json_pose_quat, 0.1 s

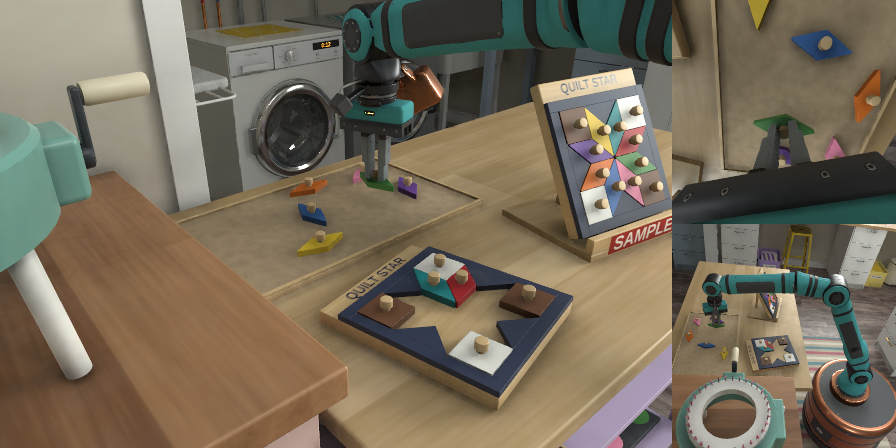R 910 34 70, 0 0 -100, 85 52 0, 14. Base. Camera 185 498 418, 78 -41 -46, -48 -88 -3
{"arm": {"position": [0.910, 0.034, 0.070], "rotation": [0.001, -0.490, -0.871, 0.002], "gripper": 0.014}, "base": [0.000, 0.000, 0.000]}

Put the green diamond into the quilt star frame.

{"arm": {"position": [0.865, 0.040, 0.084], "rotation": [0.001, -0.398, -0.917, 0.000], "gripper": 0.000}}
